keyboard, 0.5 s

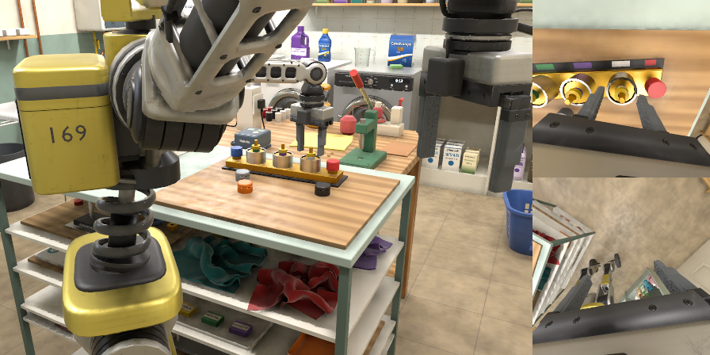R 213 168 511, 0 100 0, 33 0 -95, 110. L 121 384 1289, 0 100 0, 75 0 -66, 58. Base. Camera 482, 0 34 94, 100 0 0

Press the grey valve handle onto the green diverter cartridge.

L> a81 r33 s6
